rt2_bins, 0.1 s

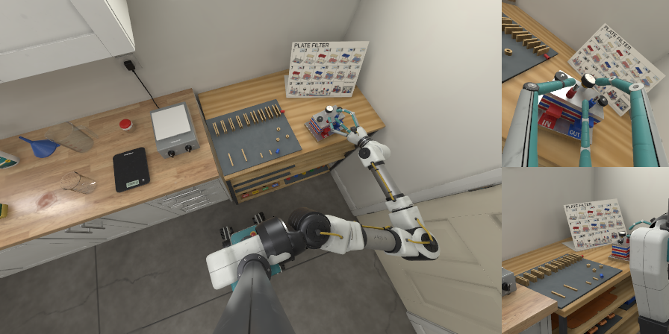R 468 -659 148, 95 3 -30, 6 -99 9, 49, tips 0 -29 200, 26 15 199, -29 17 199. Base. Camera 62 -32 980, 34 -13 -93, -36 -93 -1

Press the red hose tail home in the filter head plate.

0 128 129 128 116 149 133 187 128 128 128 128 128 128 129 128 127 128 128 128
